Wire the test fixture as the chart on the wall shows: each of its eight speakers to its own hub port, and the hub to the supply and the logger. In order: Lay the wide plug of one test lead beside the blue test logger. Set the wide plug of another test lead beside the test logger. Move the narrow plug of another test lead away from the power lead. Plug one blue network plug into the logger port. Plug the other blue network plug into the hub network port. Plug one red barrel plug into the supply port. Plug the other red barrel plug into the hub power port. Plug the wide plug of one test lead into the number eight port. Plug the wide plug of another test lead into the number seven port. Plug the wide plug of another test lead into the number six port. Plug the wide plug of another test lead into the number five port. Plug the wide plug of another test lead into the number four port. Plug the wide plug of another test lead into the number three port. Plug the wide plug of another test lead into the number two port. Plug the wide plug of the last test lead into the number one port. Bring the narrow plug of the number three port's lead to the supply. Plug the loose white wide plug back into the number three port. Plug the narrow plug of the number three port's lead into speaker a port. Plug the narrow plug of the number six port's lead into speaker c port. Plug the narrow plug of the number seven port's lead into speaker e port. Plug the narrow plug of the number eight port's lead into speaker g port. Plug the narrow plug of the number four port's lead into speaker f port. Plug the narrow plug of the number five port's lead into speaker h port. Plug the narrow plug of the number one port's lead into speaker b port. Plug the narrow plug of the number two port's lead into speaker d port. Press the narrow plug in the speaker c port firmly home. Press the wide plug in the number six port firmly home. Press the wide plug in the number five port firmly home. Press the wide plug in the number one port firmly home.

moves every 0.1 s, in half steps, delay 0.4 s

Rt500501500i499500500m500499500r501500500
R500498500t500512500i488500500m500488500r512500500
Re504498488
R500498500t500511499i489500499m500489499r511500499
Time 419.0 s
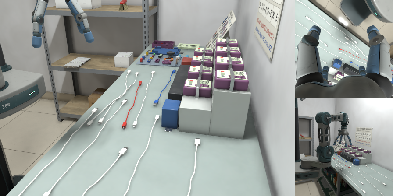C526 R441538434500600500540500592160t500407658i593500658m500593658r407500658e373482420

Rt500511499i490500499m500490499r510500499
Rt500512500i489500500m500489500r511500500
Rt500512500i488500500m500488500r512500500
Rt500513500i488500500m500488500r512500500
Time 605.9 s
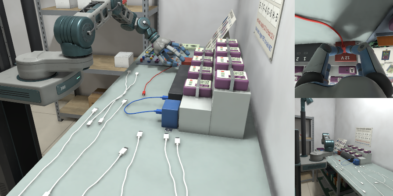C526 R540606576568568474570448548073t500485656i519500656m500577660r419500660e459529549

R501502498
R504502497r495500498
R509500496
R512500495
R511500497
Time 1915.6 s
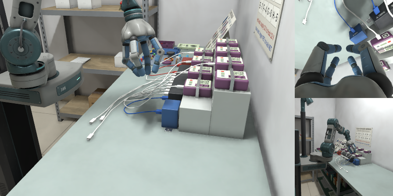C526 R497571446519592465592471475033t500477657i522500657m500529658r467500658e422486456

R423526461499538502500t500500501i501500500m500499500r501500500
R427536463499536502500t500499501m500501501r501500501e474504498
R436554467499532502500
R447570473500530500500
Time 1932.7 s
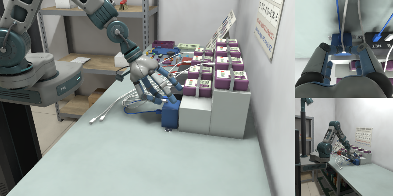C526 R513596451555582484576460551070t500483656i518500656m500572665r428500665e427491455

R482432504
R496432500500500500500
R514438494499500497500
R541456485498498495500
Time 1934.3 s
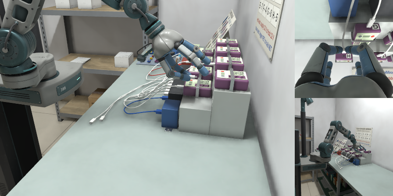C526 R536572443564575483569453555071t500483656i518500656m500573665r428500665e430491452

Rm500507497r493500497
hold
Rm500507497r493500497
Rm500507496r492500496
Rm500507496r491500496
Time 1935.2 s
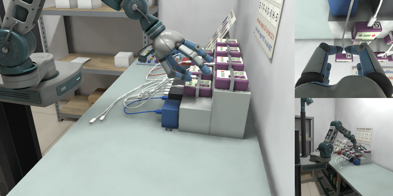C526 R536572443565574483569453555081t500483656i518500656m500583661r418500660e430491452

R508500497502500501500
R516500495504502500500
R529500492507504499500
R535500489511506501500
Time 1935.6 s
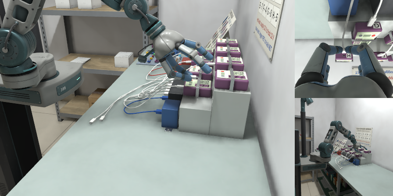C526 R536572443565574483569453555086t500483656i518500656m500588658r413500658e430491452

R537500490509506500500
R532500490507504499500
R521498495
R511500497
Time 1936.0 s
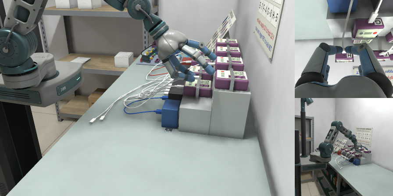C526 R540572442564575485570451552086t500483656i518500656m500588658r413500658e434493450

hold
hold
hold
R504498500
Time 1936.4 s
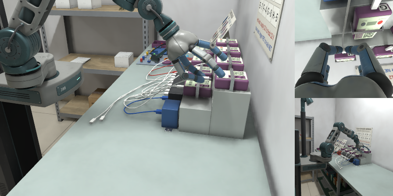C526 R546572440564576486571449548086t500483656i518500656m500588657r413500658e438494450

R507498499502502501500
R509500500
R509500500500500500500
R508500497
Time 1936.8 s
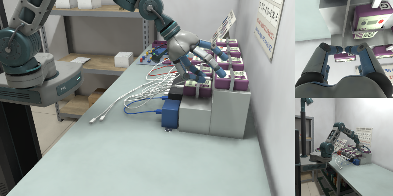C526 R547572440564576486571448548086t500483656i518500656m500588657r413500658e439494450

R509498496
R509498496
R510498498
R510498498
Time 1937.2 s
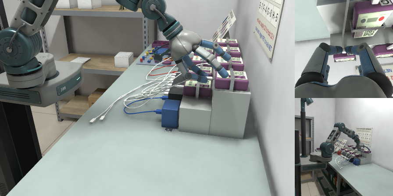C526 R548572440563576487572449547086t500483656i518500656m500588657r413500658e440495450

R513498497
R513498496
R512498495502500496500
hold
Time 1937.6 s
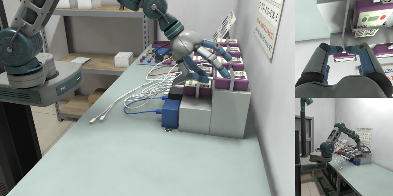C526 R549572439563577487572449547086t500483656i518500657m500588657r413500658e441495450

R512498495502500496500
hold
hold
R513498497
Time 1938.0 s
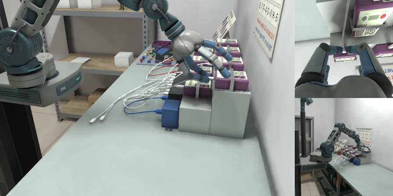C526 R549572439563577487572448547086t500484656i518500657m500588657r413500658e441496449

R513498497499500497500
R515498497
R515498497496498498500
R515498497
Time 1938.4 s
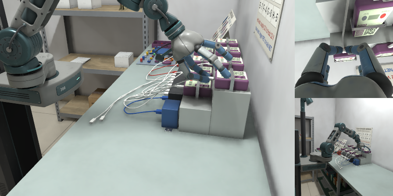C526 R549572439563577488572448546086t500483656i518500657m500588657r413500658e441496449

hold
R512498499
hold
hold
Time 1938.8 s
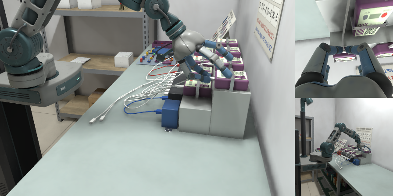C526 R550572439563577488572449548086t500484656i518500657m500588657r413500658e442496449

hold
R513498497
hold
hold
R514498498
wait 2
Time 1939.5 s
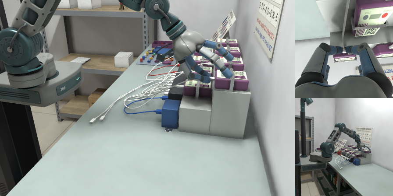C526 R550572439563577488572449548086t500483656i518500657m500588657r413500658e442496449

R513498497
hold
R510498498
hold
R507498499
R504500500
R503500499
R502500501
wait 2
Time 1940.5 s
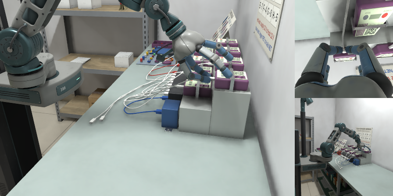C526 R550572439563577487571449548086t500484656i518500657m500588657r413500658e442496449

hold
Rt500490500i505500498m500496500
Rt500486499i508500499
R500500500t500487498i508500499m500496500
Rt500491500i509500500
Rt500501502i504500501
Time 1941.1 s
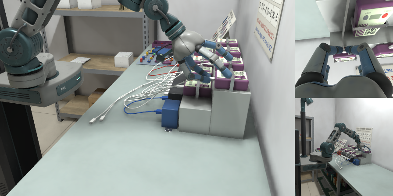C526 R550572439564576487571449548086t500483656i518500657m500588658r413500658e442496449

Rt500504503i500500502
hold
Ri498500501
hold
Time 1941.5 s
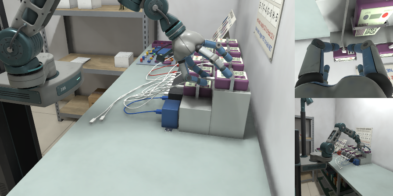C526 R550572439564576487571448548095t500469655i529500656m500583658r413500658e442496449

hold
R499496502
R497490501
R495482502500498504500
R495476502500498509500
R496470503500496518500
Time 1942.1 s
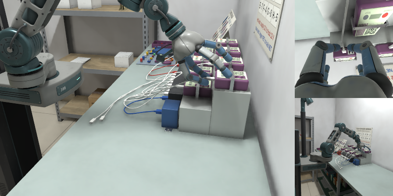C526 R550572439564576487571448548091t500473657i527500657m500583658r413500658e441495449

R496464503500494527500
R499464502501494532500
R499468502501494534500e547516504
R499476502500494527500
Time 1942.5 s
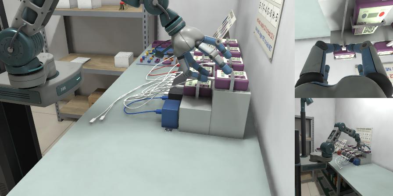C526 R549568439560579488573452549091t500473657i527500657m500583658r413500658e441494449

R500484500500496518500
hold
R502498501498500504500
R498500499
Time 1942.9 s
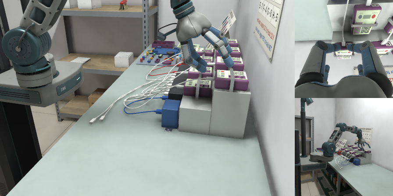C526 R548561440544589491579467552091t500473657i527500657m500583658r413500658e448495450

hold
R497500501t500504500i496500500m500494500r505500500
R485500503500504500500m500488500r511500500
R466500505500508500500m500489500r511500499
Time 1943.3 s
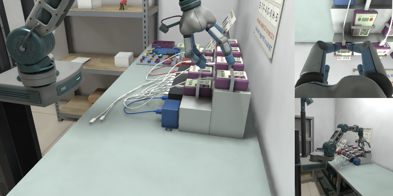C526 R548559440537593491580473554091t500473657i527500657m500583658r413500658e452497451

R444502509500516500500m500489500r510500499
R425506511500524500500m500489499r511500499
R419512513500530500500m500489500r512500500
R422516512500534500500m500488500r513500500
